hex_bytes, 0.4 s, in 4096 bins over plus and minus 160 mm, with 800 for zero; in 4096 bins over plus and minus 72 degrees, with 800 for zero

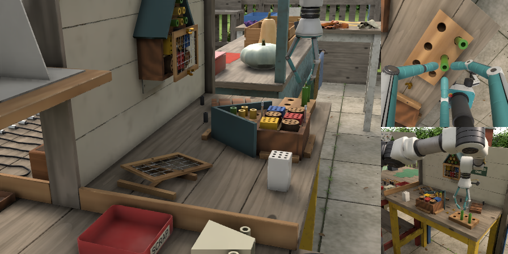R 375 345 1409, 0 100 0, 96 0 -27, 26, tips 0 -20 199, 17 10 199, -17 10 199. Base. Camera 1310, -1 34 94, 100 2 0

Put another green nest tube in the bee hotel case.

8057FB92F7F68087F2D0B800800800800800800800800800800800800
